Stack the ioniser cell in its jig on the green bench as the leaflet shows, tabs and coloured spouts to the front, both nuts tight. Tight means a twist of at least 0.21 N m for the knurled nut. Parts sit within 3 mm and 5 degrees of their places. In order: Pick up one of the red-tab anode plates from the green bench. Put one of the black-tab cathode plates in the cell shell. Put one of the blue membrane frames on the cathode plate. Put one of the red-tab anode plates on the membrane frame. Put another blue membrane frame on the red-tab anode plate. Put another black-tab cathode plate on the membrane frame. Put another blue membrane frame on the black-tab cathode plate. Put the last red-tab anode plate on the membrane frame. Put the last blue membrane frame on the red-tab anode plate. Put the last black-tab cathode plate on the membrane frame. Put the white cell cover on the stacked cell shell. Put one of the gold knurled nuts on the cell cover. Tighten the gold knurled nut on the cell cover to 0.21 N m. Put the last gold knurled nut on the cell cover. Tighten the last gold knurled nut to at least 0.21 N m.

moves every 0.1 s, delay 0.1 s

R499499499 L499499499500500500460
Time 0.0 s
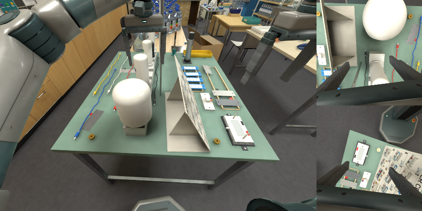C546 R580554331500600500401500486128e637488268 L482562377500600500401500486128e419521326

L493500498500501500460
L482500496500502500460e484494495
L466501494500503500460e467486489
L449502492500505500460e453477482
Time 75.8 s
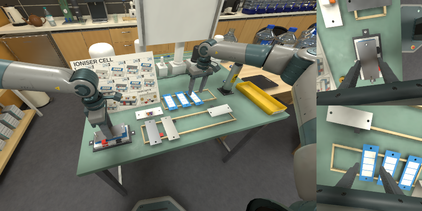C545 R552619396499600500406499465066e609543333 L440619325500600500528500404055e363527299

hold
hold
hold
hold
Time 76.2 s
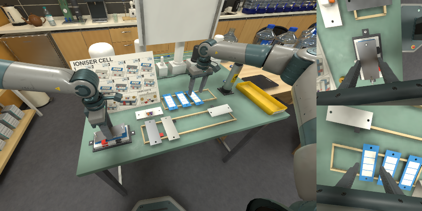C546 R552619396499600500406499465066e609542332 L440620325500600499528499404055e363527299

hold
hold
L500497499501500504500
L500497498499499511500
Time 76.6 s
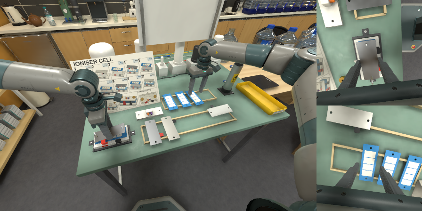C546 R552619396499600500406499465066e609542332 L440620325500600499528499404055e363527299

L500497498498499515500
L500499498497499516500
L500501498497500512500
L499503498
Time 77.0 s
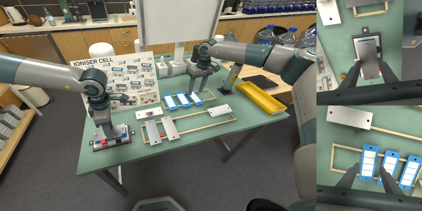C546 R552619396499600500406499465066e609543332 L440619324489599498529501404055e370524304

L499505498
L499506498
L499507499
L500507499
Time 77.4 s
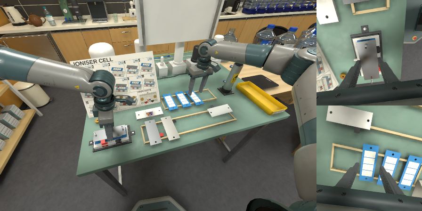C546 R552619396499600500406499465066e609542332 L440621324482598496528501404055e375524308

L500507499
L500507499
L500505499
hold
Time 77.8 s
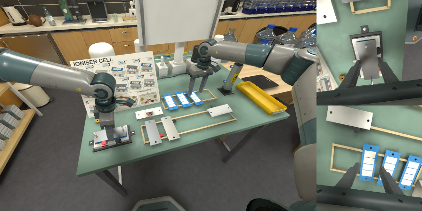C546 R552619396499600500406499465066e609542332 L440623324482598496529501404055e375525308

hold
hold
hold
R501506499 L500500499501500500500
R502513499 L500501499
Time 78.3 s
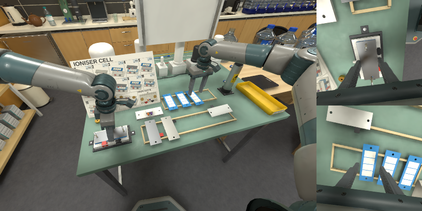C546 R552619396499600500406499465066e609543332 L440624324482598496529501404055e375526309

R502519499500500499500 L500502499
R502521499 L500503499
R501519499
R501515499
